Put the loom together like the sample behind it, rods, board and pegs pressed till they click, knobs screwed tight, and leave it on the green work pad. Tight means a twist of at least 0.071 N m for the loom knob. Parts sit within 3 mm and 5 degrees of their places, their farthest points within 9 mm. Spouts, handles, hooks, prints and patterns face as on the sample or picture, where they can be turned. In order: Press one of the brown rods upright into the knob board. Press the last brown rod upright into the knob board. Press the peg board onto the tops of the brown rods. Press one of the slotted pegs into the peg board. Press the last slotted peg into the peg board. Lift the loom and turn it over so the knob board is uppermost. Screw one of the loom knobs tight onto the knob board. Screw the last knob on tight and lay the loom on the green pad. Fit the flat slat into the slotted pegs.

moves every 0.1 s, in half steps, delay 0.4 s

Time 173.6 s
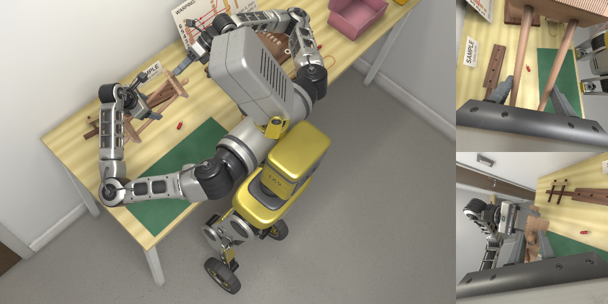C563 R475811479431557456509567573025e575803531 L457836460548582531554500416072e438818377

R500500500584430554500
R500500500584430554500
R500500500584430554500e501492502
R500500500582430553500
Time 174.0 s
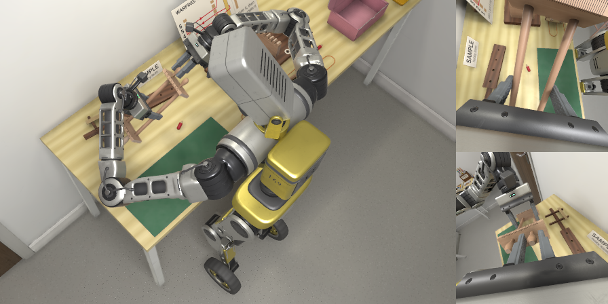C563 R475811479431557456449505586025e575803531 L457836460548582531554500416072e438818377

R501500502582432553500
R500500500584432554500
R502500499582432553500
R500500500567444543500
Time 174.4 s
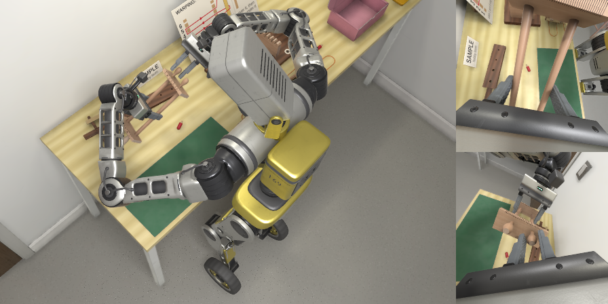C563 R475811479431557456428439534025e575803531 L457836460548582531554500416072e438818377

R500500500545462530483
R500500500508492505500
R500500500474522482500
R500498500444546464500
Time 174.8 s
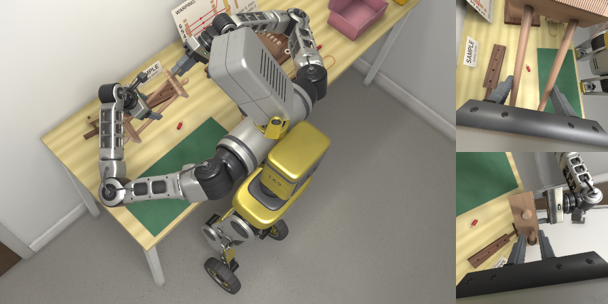C563 R475811479431557455459419459025e575803531 L457836460548582531554500416072e438818377

R500500500427562453500
R500500500418568447500
R500500500416570446500e503494501
R500500500416570446500
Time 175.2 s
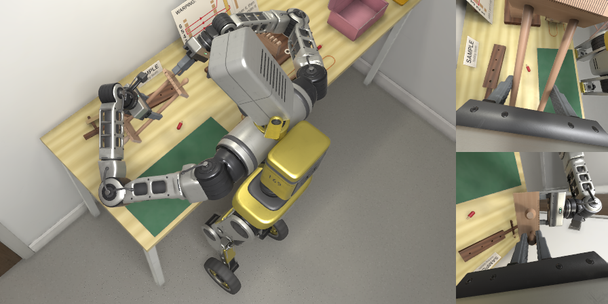C563 R475811479431557456457418461017e575804531 L457836460549582531554500416072e438818377

R500500500416570446500
R500500500416570446500
R500500500416570446500
R500498500416570448500
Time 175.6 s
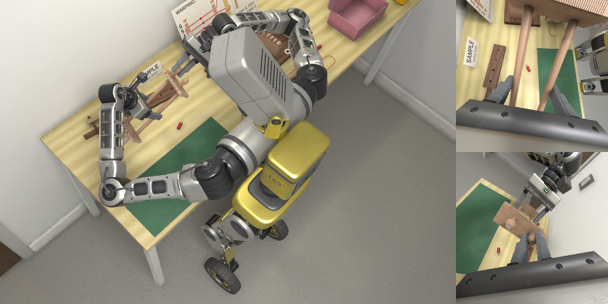C563 R475811479431557456428441537017e575803531 L457836460549582531554500416072e438818377

R500498500416570448500
R500498500416570446500e503496501
R500500500416570446500
R500500500416570446500
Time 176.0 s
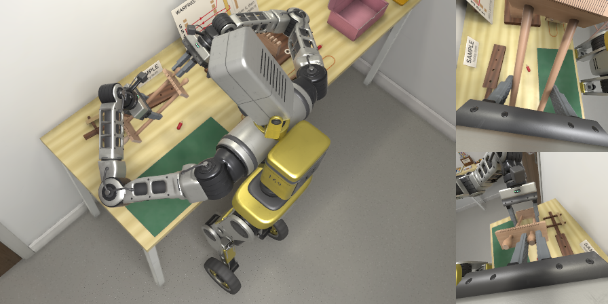C563 R475811479431557456451508587017e575803531 L457836460549582531554500416072e438818377

R500500500416570446500
R500500500416570446500e501492502
R500500500416570448500
R501498502416570448500
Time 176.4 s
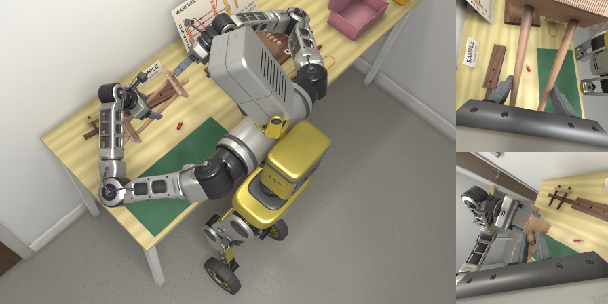C563 R475811479431557456511569572017e575803531 L457836460549582531554500416072e438818376

R501498502416570446500
R500500500416570446500
R500500500419568449500
R500500500433556459500
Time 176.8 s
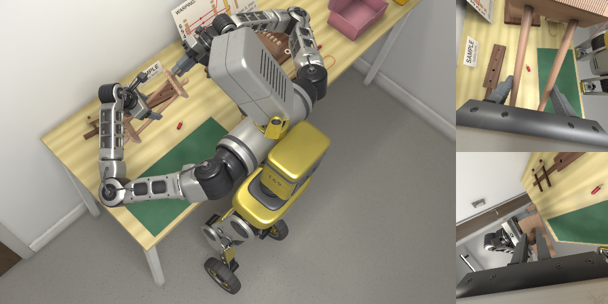C563 R475811479431557456562578503017e575802531 L457836460548582531554500416072e438818377

R501500502452540469500
R501498502473522485500
R500498500492508495500
hold
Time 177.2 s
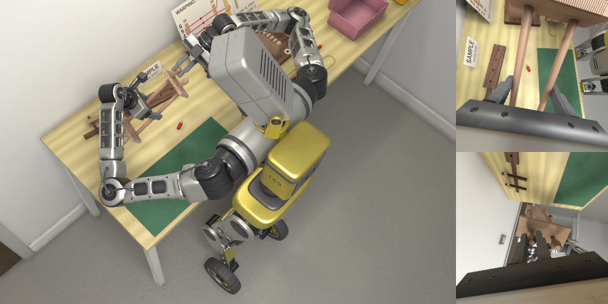C563 R475811479431557456568531434017e575802531 L457836460548582531554500416072e438818377

R500500500500500500500
hold
hold
hold
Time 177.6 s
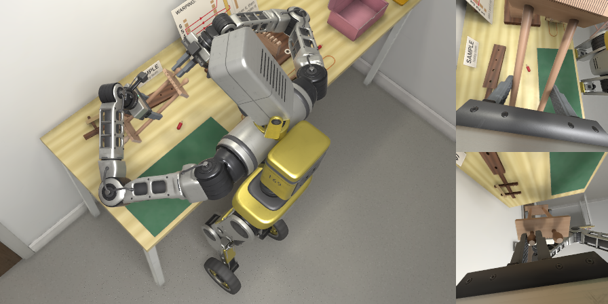C563 R475811479431557456561512421017e575802531 L457836460549582531554500416072e438818377

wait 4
R501500502517486511510
R501500502537470525509
R500500500559452538500
R499498498576438548500e498492501
R499498498582432553500
